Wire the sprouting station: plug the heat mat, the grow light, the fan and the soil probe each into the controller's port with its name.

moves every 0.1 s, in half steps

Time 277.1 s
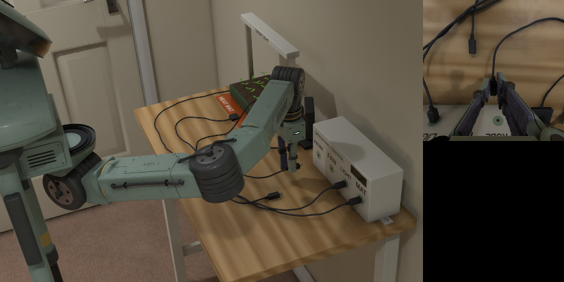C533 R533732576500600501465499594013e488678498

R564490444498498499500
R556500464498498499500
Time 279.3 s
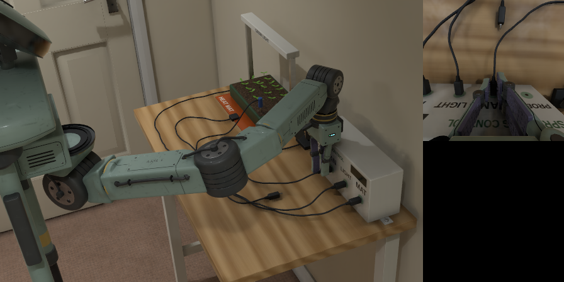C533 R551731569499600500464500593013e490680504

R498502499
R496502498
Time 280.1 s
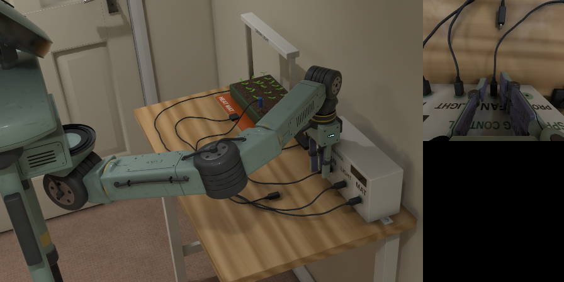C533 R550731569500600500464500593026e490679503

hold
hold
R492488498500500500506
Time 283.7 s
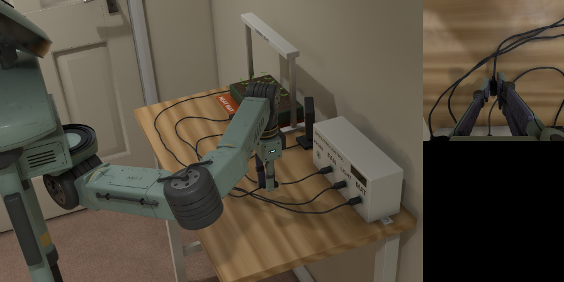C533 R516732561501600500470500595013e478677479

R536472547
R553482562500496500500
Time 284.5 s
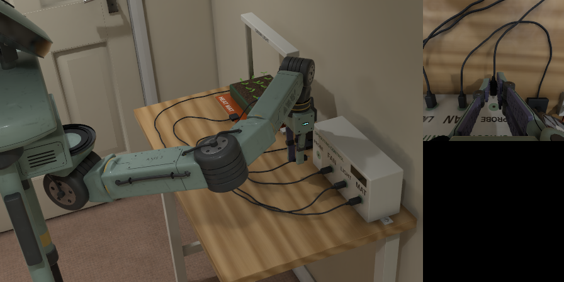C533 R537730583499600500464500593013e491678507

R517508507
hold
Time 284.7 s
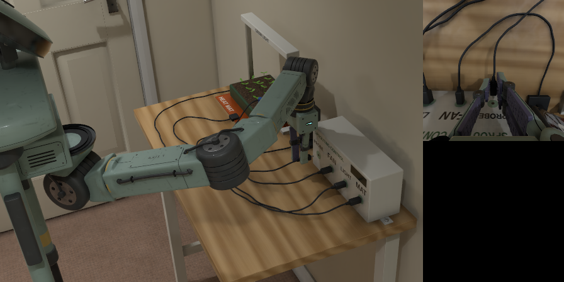C533 R539731584500600499464500593013e491678508

hold
hold
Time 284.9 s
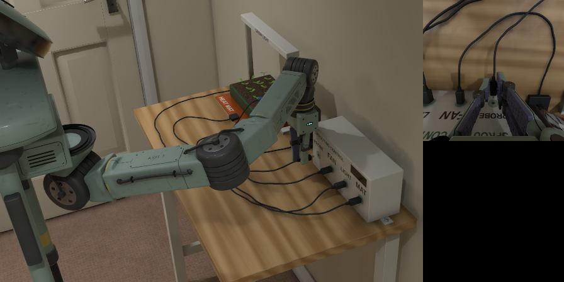C533 R539731584500600500464500593013e491678508

R506502501
R512502504
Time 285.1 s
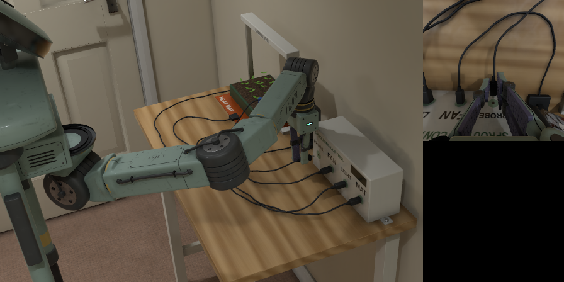C533 R540731584500600500464500593013e491678509

R513500505
R512500504
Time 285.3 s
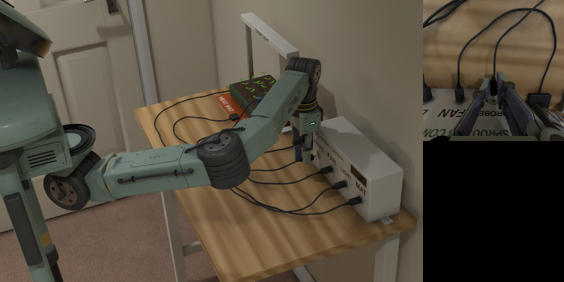C533 R541731585500600500464500593013e492679510

R512500504
R512500504
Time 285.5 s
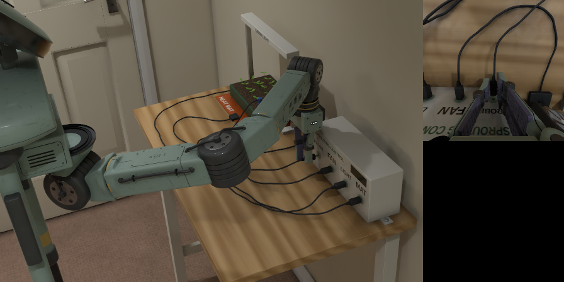C533 R542731585500600500464500593013e492679511

R512500504
R513500505501500498500
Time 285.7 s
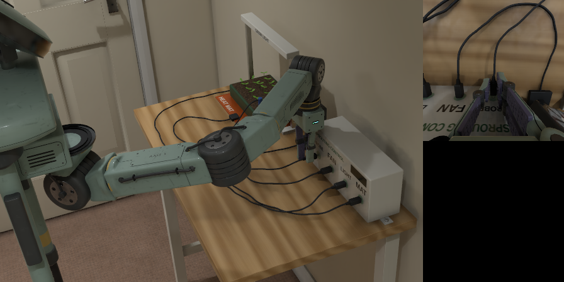C533 R543731585499600499464500593013e492679512

R515500506
R517500507
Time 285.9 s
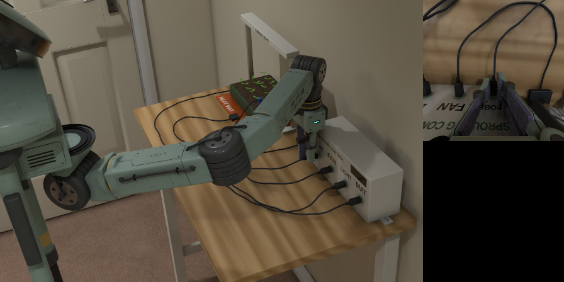C533 R544731586499600499464500593013e492679513

R513500505
hold
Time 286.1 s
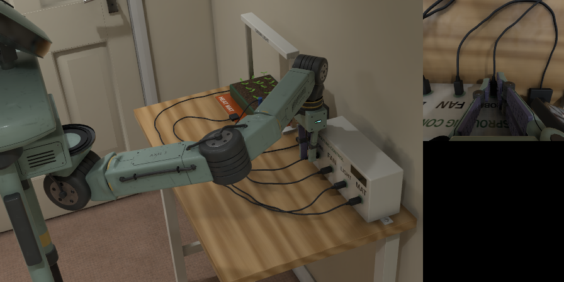C533 R545731586499600499464500593013e492679514

hold
R502500501
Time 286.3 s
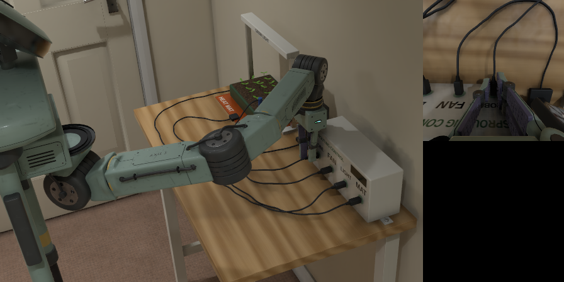C533 R545731586499600499464500593013e492679514

R498500499
R496500498
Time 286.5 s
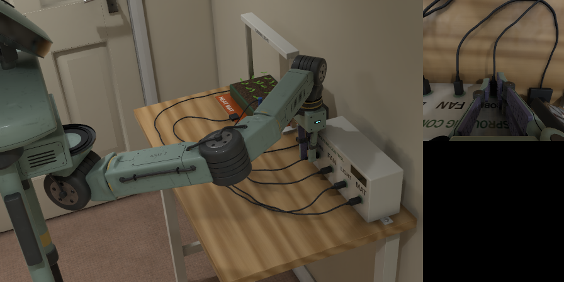C533 R545731586501600500464500593013e492679513

hold
hold
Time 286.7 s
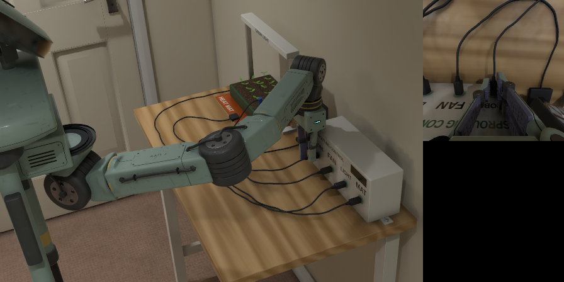C533 R545731586501600500464500593013e492679512

R498500499499500502515
R498500499499500502513
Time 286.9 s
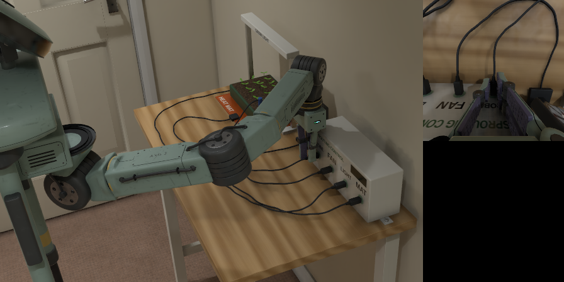C533 R544731586500600500464500593014e492679513

hold
R498500499
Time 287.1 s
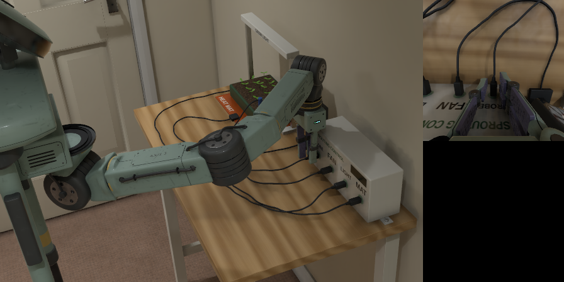C533 R544731586500600500464500593026e492679513

hold
hold
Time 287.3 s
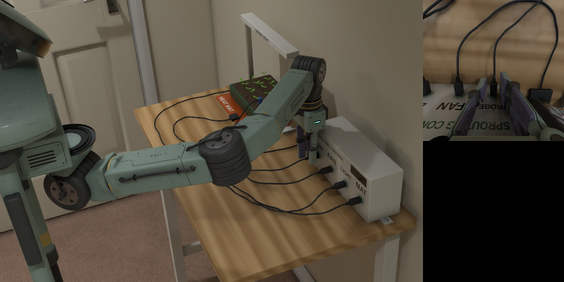C533 R544731586500600500464500593026e492679512

R496486498500500500540
R490462493500500500540
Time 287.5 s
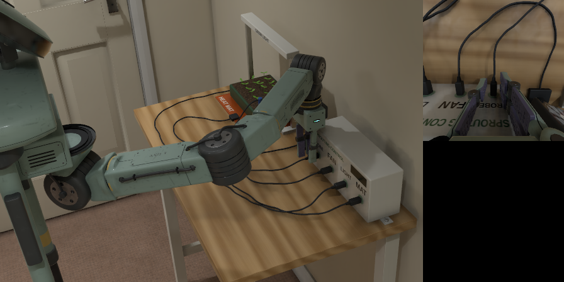C533 R544729585500600500464500593028e492678512

R482440479500500500540
R471426462500500500540
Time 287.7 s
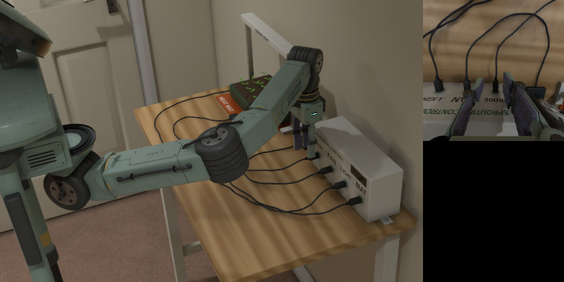C533 R541722583500600500464500593043e491675510

R461428445500500500540
R456434431500500500540
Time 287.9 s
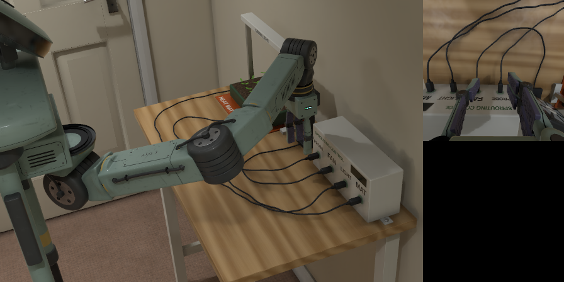C533 R537714576501600500464500593060e488671504

R453446422501500503540
R454456421501500503540e456474426
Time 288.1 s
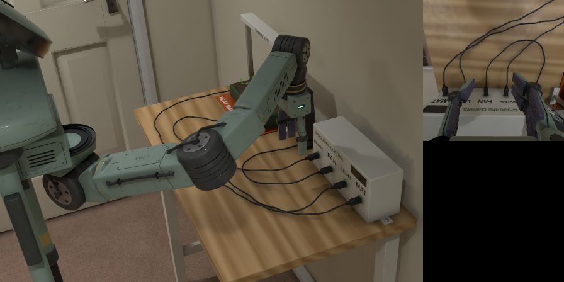C533 R532708567501600501464500593078e484668496

R455464419499500502536
R458470423
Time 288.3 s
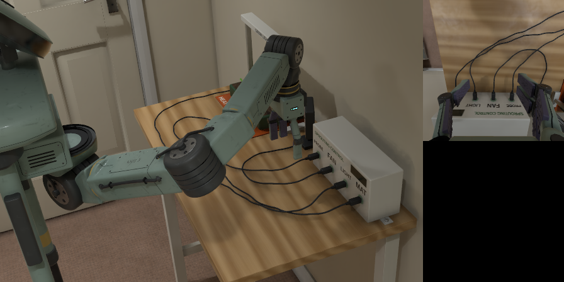C533 R527705559501600500464500593096e479665488

R464480435
R474486452
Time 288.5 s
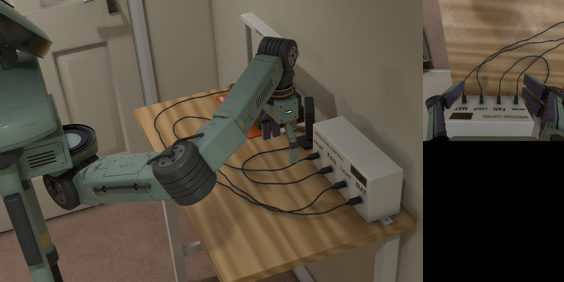C533 R524703552501600500464500593110e474665481

R484492471
R493498487
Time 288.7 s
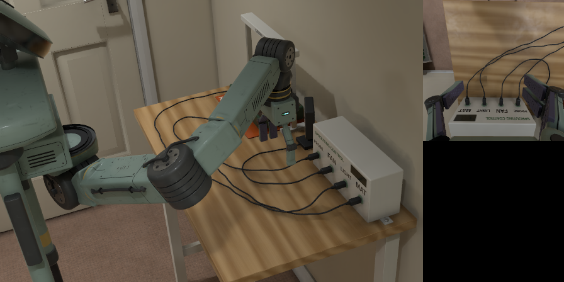C533 R522702550501600500464500593110e472665478

hold
hold
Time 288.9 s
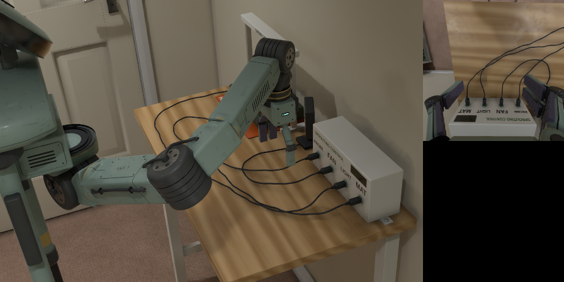C533 R522702550500600500464500593110e472665478

hold
hold
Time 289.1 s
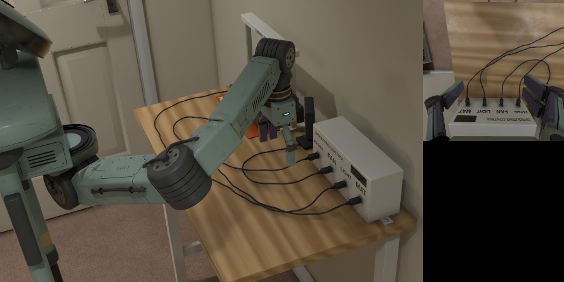C533 R522702550500600500464500593110e472665478

hold
hold
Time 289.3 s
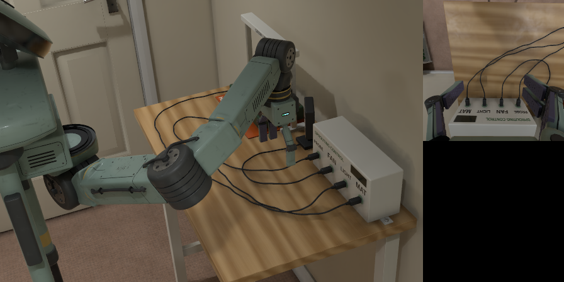C533 R522702550500600500464500593110e472665478

hold
hold
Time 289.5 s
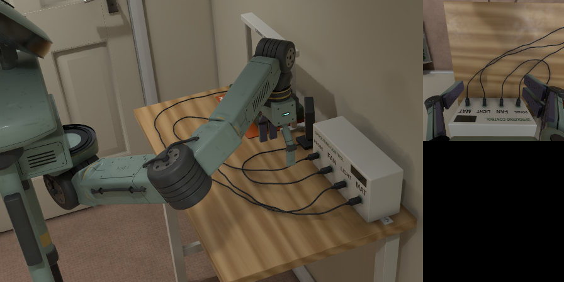C533 R522702550500600500464500593110e472665478

hold
hold
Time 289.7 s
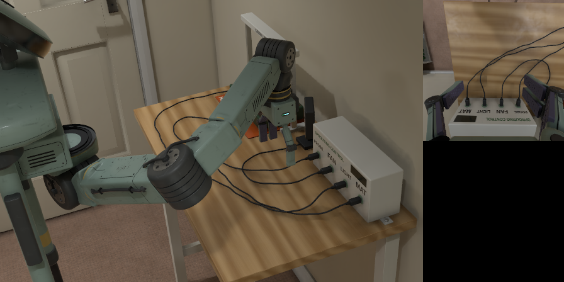C533 R522702550500600500464500593110e472665478

done
